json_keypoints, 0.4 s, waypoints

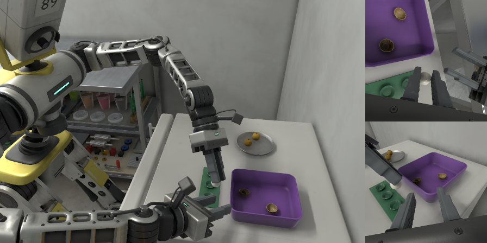R 610 -196 935, 59 72 -37, 80 -57 16, 38. L 597 -115 941, 35 -57 -75, -37 -82 44, 19. Base. Camera 651 -635 1467, -22 80 -56, 97 24 -3
{"right": {"points": [539.7, -282.3, 979.7, 587.2, -179.7, 930.3, 633.5, -212.8, 939.7]}, "left": {"points": [555.7, -47.6, 1030.7, 590.2, -131.3, 949.6, 604.6, -99.7, 932.3]}, "base": [0.0, 0.0, 0.000]}

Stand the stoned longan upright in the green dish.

{"right": {"points": [539.7, -282.4, 979.7, 587.2, -179.8, 930.3, 633.5, -212.9, 939.7]}, "left": {"points": [530.2, -58.9, 1014.5, 569.1, -127.0, 921.9, 592.3, -99.1, 918.3]}}
